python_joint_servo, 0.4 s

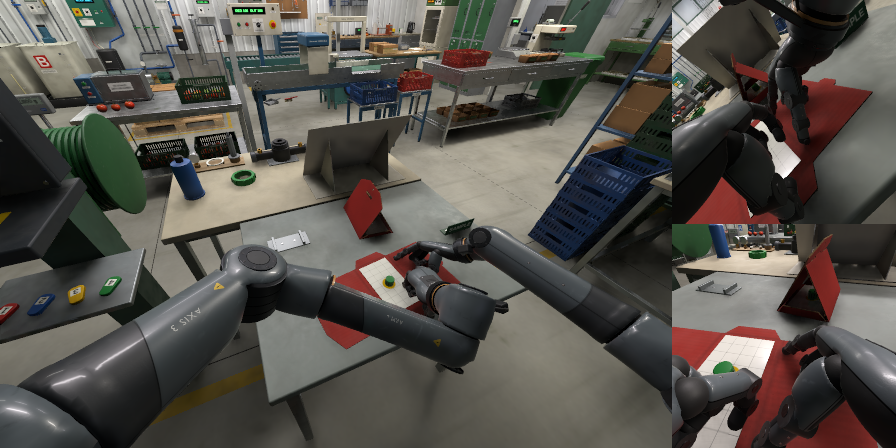R joints 27 60 -35 94 99 -50 3, 567 -207 830, -28 52 -81, 91 41 -6, 73, tips 17 -14 121, 29 106 123, 6 44 74, -13 41 66. L joints 75 0 -93 84 31 -94 119, 477 -204 843, 14 2 -99, -97 -20 -14, 29, tips 17 -15 108, 27 -78 109, 6 -43 74, -13 -40 66. Torso joints 632. Base. Camera 128 3 1395, 75 1 -66, 2 -100 0
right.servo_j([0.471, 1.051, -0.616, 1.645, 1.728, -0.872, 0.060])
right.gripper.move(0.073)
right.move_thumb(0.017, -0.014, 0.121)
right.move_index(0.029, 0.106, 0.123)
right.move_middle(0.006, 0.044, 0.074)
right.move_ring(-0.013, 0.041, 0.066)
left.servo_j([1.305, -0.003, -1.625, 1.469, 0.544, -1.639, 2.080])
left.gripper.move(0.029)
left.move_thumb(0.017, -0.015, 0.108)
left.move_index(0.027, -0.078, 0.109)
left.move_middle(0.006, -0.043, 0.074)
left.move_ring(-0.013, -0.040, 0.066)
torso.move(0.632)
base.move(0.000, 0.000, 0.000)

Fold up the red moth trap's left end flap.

right.servo_j([0.471, 1.024, -0.632, 1.607, 1.724, -0.874, 0.025])
right.gripper.move(0.058)
right.move_thumb(0.005, -0.005, 0.121)
right.move_index(0.029, 0.101, 0.125)
right.move_middle(0.006, 0.044, 0.075)
left.servo_j([1.354, -0.054, -1.683, 1.451, 0.610, -1.624, 2.151])
left.move_thumb(0.018, -0.015, 0.108)
left.move_index(0.026, -0.078, 0.109)
left.move_middle(0.006, -0.043, 0.075)
